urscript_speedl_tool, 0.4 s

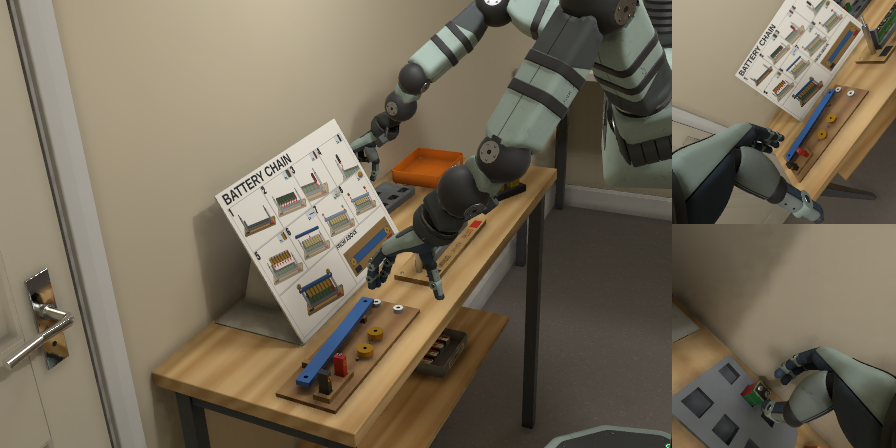R 14 738 1783, 0 100 1, -83 0 56, 30, tips 12 18 104, 20 60 105, 6 61 105, -9 34 56. L 65 628 1078, 0 100 0, 82 0 -57, 81, tips 13 10 103, 18 -89 104, 3 -89 105, -11 -90 102. Base. Camera 1623, -3 43 90, 100 7 0

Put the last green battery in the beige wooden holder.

speedl(in_tool([-0.004, 0.014, 0.011, -0.01, -0.01, 0.02]), a=5) # right
rq_move(159) # right
set_thumb([0.000, 0.000, 0.000]) # right
set_index([0.000, 0.000, 0.000]) # right
set_middle([0.000, 0.000, 0.000]) # right
set_ring([0.000, 0.000, 0.000]) # right
speedl(in_tool([0.000, 0.001, 0.000, 0.00, 0.00, 0.00]), a=5) # left
rq_move(0) # left
set_thumb([0.000, 0.000, 0.000]) # left
set_index([0.000, 0.000, 0.000]) # left
set_middle([0.000, 0.000, 0.000]) # left
set_ring([0.000, 0.000, 0.000]) # left
set_base([0.000, 0.000, 0.000])
